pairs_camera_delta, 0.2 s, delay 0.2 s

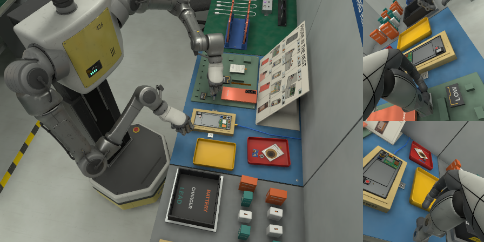R 5 39 1169, 16 59 79, 90 24 -36, 9, tips 17 33 122, 18 69 123, 7 47 80, -11 43 71. L 147 -139 1306, 6 56 83, -5 -82 56, 0, tips 18 -41 123, 20 -59 125, 7 -48 69, -11 -46 61. Base. Camera 1860, -6 -56 -82

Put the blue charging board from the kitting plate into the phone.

R: position x=+0 y=+0 z=+0 grip=+1 thumb thumb_x=+0 thumb_y=+0 thumb_z=+0 index index_x=+0 index_y=+0 index_z=+0 middle middle_x=+0 middle_y=+0 middle_z=+0 ring ring_x=+0 ring_y=+0 ring_z=+0 | L: position x=-50 y=+73 z=-47 rotation rx=+0.1 ry=+3.0 rz=+4.3 thumb thumb_x=+1 thumb_y=-7 thumb_z=-2 index index_x=+1 index_y=+6 index_z=-3 middle middle_x=+0 middle_y=+0 middle_z=+0 ring ring_x=+0 ring_y=+0 ring_z=+0 | base forward=+0 left=+0 turn_left=+0.0
